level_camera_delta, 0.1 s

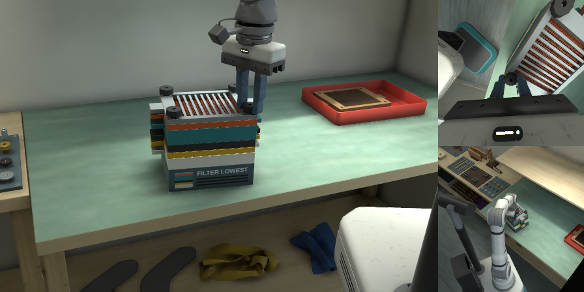R 68 330 841, 0 100 0, -75 1 66, 26. Camera 1302, 1 45 90, 100 -3 0

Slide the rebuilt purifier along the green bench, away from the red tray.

R500500500500528500474
